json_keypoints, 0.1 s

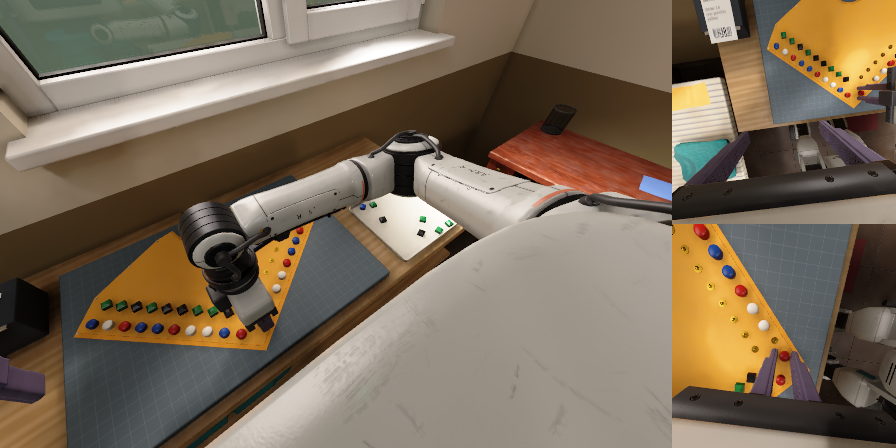R 364 -45 833, 0 -1 -100, -100 0 0, 24. L 340 230 1041, 0 0 -100, 0 -100 0, 128. Base. Camera 132 -47 1322, 52 -39 -76, -60 -80 0
{"right": {"points": [363.6, -44.5, 952.6, 385.7, -45.3, 832.6, 341.9, -45.3, 832.5]}, "left": {"points": [339.8, 230.0, 1160.6, 339.8, 156.0, 1040.6, 339.8, 304.0, 1040.6]}, "base": [0.0, 0.0, 0.000]}

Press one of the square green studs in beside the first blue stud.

{"right": {"points": [363.6, -44.6, 960.6, 389.7, -45.4, 840.6, 337.9, -45.3, 840.5]}, "left": {"points": [339.7, 229.9, 1160.3, 339.8, 155.9, 1040.3, 339.7, 303.9, 1040.3]}, "base": [-0.1, -0.1, 0.000]}
